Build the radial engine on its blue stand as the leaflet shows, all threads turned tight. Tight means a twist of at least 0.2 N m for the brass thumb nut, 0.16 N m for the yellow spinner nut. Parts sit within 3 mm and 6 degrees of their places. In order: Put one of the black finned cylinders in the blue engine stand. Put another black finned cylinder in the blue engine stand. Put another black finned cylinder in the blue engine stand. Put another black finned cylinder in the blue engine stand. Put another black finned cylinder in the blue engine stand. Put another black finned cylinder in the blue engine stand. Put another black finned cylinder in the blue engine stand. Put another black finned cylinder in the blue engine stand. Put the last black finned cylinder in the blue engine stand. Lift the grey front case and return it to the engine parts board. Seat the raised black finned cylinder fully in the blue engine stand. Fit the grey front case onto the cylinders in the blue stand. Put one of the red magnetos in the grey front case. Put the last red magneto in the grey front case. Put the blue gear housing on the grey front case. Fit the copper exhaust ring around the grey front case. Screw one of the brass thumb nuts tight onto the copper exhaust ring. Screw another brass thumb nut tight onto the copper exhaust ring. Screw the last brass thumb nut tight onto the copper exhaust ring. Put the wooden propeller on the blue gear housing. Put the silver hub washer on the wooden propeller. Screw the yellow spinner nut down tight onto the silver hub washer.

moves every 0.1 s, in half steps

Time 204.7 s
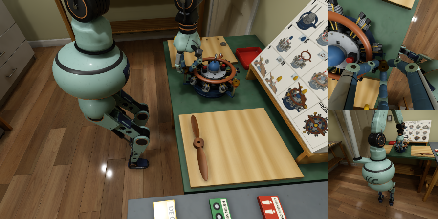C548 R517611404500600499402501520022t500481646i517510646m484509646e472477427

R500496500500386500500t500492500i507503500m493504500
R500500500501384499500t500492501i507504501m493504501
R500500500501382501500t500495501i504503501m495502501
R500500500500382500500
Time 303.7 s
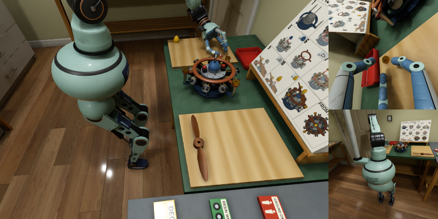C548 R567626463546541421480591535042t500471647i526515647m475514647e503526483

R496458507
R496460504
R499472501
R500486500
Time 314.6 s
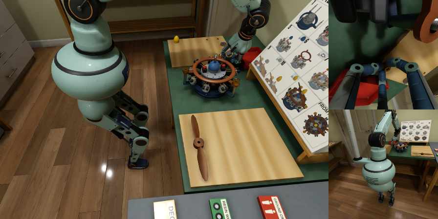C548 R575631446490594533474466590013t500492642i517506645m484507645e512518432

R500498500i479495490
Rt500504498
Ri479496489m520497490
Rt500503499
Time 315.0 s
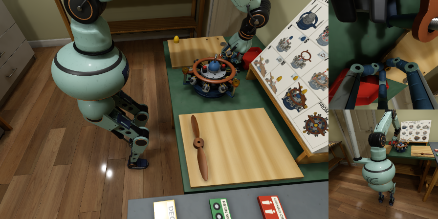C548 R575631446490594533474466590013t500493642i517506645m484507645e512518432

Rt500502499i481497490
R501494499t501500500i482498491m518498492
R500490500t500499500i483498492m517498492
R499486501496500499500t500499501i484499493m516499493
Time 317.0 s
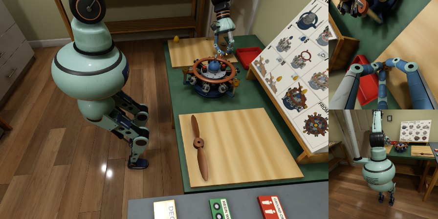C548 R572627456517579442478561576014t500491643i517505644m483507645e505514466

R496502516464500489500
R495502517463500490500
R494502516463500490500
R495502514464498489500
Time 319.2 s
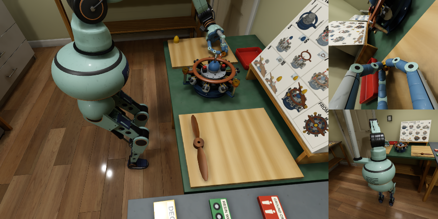C548 R567628460527534410491594532014t500491643i517505644m483507645e506538485

R494502497501500501500
R496502499
R499502499
R499504499
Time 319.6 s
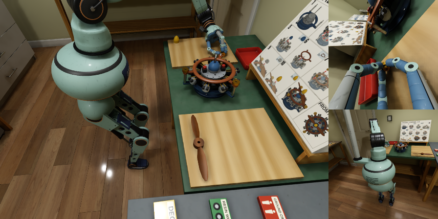C548 R566628460526534410490594533014t500491643i517505644m483507645e506538484

R500504500
R500504500
R500504500
R500504500
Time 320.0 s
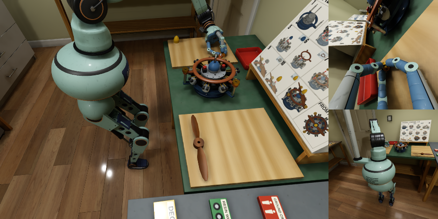C548 R566629460526534410490594533014t500491643i517505644m483507645e506538484

R500504500
R500504500
R500500500
Ri490499496
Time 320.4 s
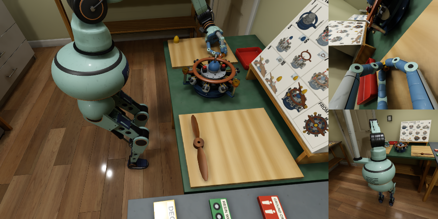C548 R566629460526534410491594533014t500491643i517505644m483506645e507539485

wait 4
Ri490498496m511497495
Rt500496501i495501498m506500497
Rt500487503i503506501m498505500
Rt500481503i509509502m492508501
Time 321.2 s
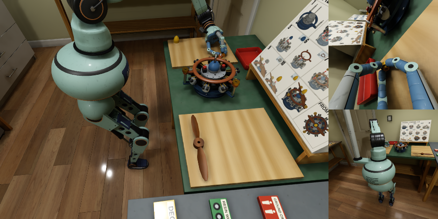C548 R566629460526534410490594533017t500486644i517505644m483507645e507538485

Rt500485503i509510503m491508502
R500500500
Rm495504501
Rt500499500m496504501
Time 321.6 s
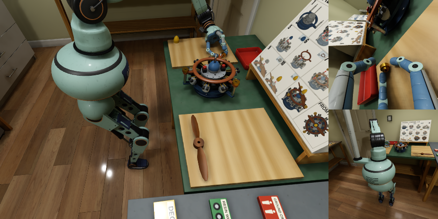C548 R566629460526534410491594533039t500472647i524513647m477513646e506538485

Ri503503500m496504501
R499500501
R499500504i503504500m496504501
Rm497504501
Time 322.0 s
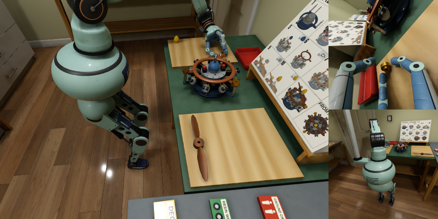C548 R566629460526534410491594533042t500471647i526514646m474514647e506538485

R499500504
R499500504
R499500504
R499500504i500502501
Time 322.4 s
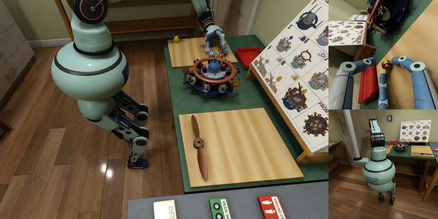C548 R566629460526534410491594533044t500471647i526515646m473515647e506538485

R499498504m500503500
R499498504i499502501
R499498504i499500500m501502500
R499496504i499498499
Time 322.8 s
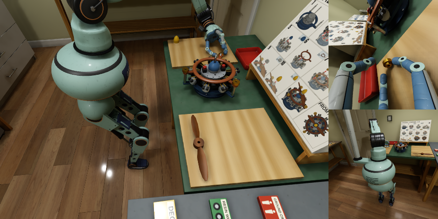C548 R565628461526534410491594533045t500471647i526517647m473517647e506538485

R500496503m501500499
R500496503m501498500
R500496503m501497500
R500496503
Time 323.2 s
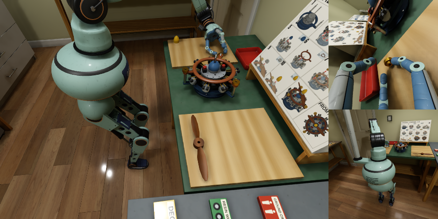C548 R565627462526534410490594533043t500471647i525515646m474516647e506537486

hold
R500498500
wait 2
Rt500501500m501499500
R499494501t500503499i497498499m504498498
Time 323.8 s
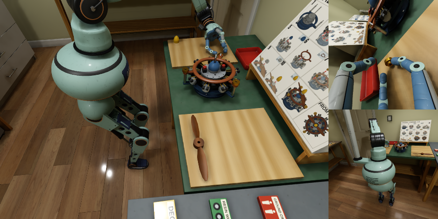C548 R565627462526534410490594533042t500471647i525515646m475515647e505537486

R499488501t500506498i492496498m509495497
R499482501506500503500t500500501i499499500m501500500
R499480501514500505500t500498501i501501501m498501501
R498484496523500507500t500497501
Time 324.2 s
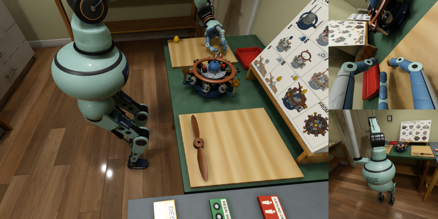C548 R565623463526539412489592537035t500473647i522513646m479513646e504532484

R500492492532500510500
R501496490534500510500
R501496487536500511500
R501496487537500513500
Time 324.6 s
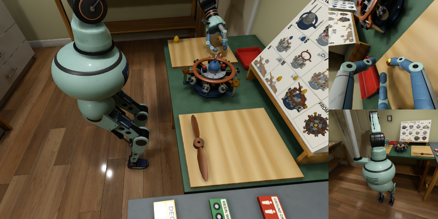C548 R565623461523561424482579559039t500472647i524514647m477513646e503519477

R501498487536500511500
R500498489536500511500
R500498489537500513500
R501496487537500513500
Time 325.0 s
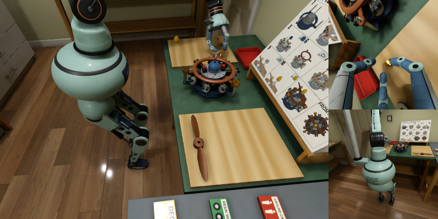C548 R565623459517581444476559577039t500472647i524514647m477513646e501508467

R501498487536500511500
R501498487536500511500
R501498490536500511500
R500500489537500513500
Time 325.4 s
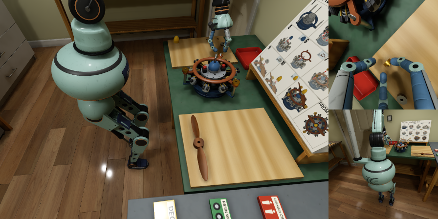C548 R565623457510594467472535590039t500472647i524514647m477513646e500503458

R501500487537500513500
R501500487536500511500
R502498489533500508500
R501498493526500507500
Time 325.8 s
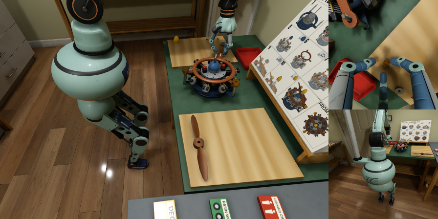C548 R565623455503600492471508595039t500472647i524514647m477514646e500501449

R501500496517500505500
hold
R500500500
hold
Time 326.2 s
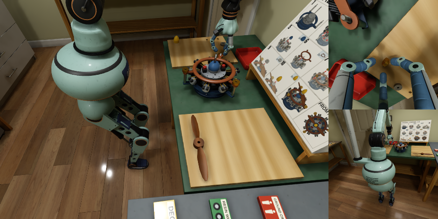C548 R565623455500600500470500596039t500472647i524514647m477514646e501501446

hold
R500502497501506501500
R500504497504512501500
R500506497507516501500
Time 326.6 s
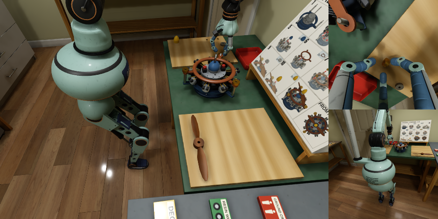C548 R565623454500600502476498597039t500472647i524514647m477514646e501501446

R501506496507518501500
R501508496507518501500
R500510497506516503500
R500512497503510503500
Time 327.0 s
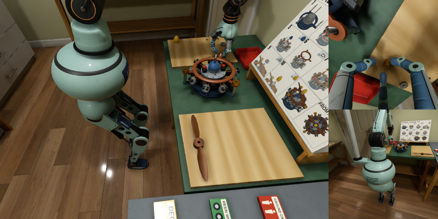C548 R565625454499600507489493599039t500472647i524514647m477514646e502502444

R501516499
R500520500
R500520500t500506500i495497500m505497500
R500516500t500502499i498499499m502499499
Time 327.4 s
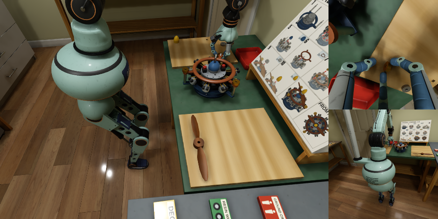C548 R565629454499600507489493599034t500475647i522513647m478513646e504505444

R500510500t500505499i493496498m507496498
R500504500t500505500i496497500m504498500
Rt500503501i497498501m502499501
Rt500503501i502502501m497502501
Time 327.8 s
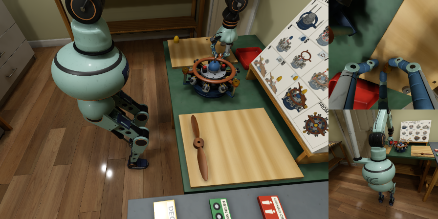C548 R565630454499600507489493599028t500479647i520511647m481511647e505506444

R500502500t500501500i498500500m501500500
Rt500504498i493496497m507496497
R499500501t500508496i487493494m513493494
Rt500509496i485492493m514492494
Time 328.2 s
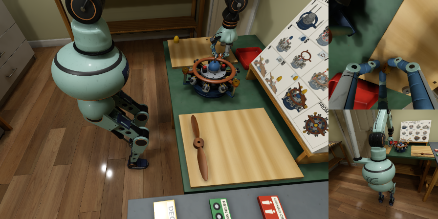C548 R565630454499600507489493599020t500485644i519508646m482508645e505506444

R500500503m513494494
R500500503i487496494
hold
hold
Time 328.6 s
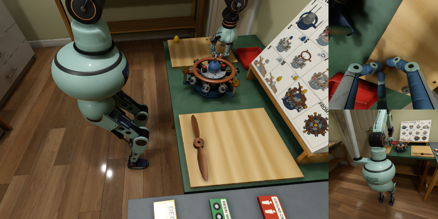C548 R565630454499600507489493599016t500490642i518506645m482505645e505506444

hold
R500498500t500499500
R500494500
R499492501
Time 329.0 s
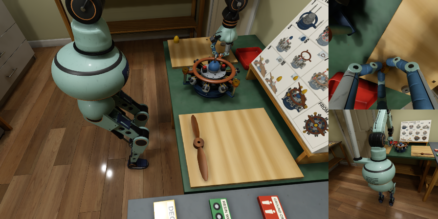C548 R565629454499600507489493599016t500489642i518506645m482505645e504505444

R499492501
R500494500
R501494499
hold
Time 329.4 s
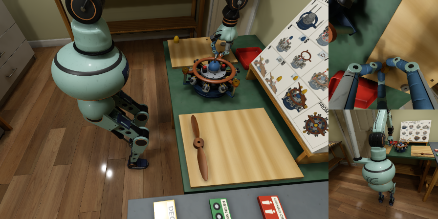C548 R565628454499600507489493599016t500489642i518506645m482505645e504504444

R500498500
hold
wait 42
R499494501496500499500
R499490504489500498500
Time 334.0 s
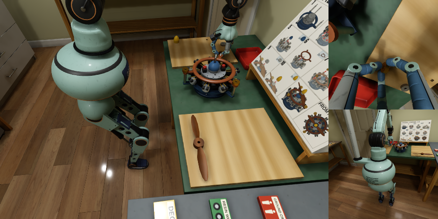C548 R565627454499600504489496599017t500489642i518505645m482505645e503504445

R497492506479500497500
R496498507470500497500
R498502509467500497500
R498504509463500496500
